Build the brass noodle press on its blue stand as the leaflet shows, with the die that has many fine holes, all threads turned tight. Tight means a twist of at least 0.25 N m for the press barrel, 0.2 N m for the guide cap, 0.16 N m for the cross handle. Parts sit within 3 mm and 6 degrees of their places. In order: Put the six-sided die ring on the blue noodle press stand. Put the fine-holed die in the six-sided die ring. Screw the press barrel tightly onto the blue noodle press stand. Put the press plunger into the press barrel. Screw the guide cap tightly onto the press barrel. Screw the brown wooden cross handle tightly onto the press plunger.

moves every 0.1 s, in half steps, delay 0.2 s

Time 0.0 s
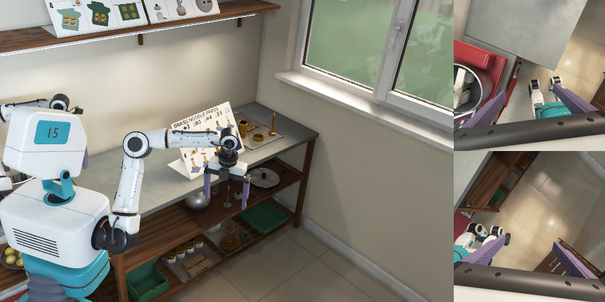C532 R512734537500600500595500468128e437674535 L354735592500600500595500468128e282683576

hold
Re500508513
Re504522532
Re507534542
Re509538543
Re511538542
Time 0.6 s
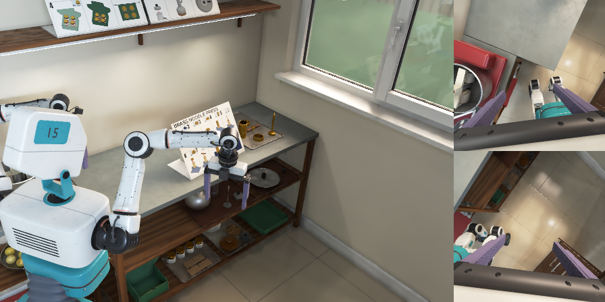C532 R512734537500600500595500468128e437676538 L354735592500600500595500468128e282683576

R498500496500502500460e511536537
R485506485500508500460e497524524
R470510470500518500475
R450512450500538500500
